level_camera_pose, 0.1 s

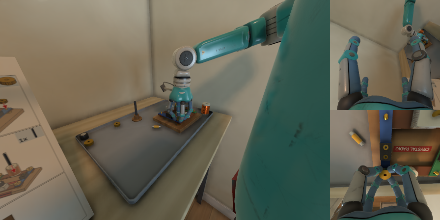R 58 207 390, 0 100 0, 100 0 6, 19, tips 0 -16 123, 16 0 122, 0 17 122, -17 0 122. L -193 -165 86, 38 7 92, 88 29 -38, 126, tips 0 73 123, 73 0 123, 0 -73 123, -73 0 123. Base. Head -51 24. Camera 259, 0 41 91, 100 0 0
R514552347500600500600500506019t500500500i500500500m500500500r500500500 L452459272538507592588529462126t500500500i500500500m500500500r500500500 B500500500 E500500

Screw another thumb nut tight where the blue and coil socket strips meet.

R515551347500600500600500506004t500518489i476500484m500474483r525500484 L452459271 E501500
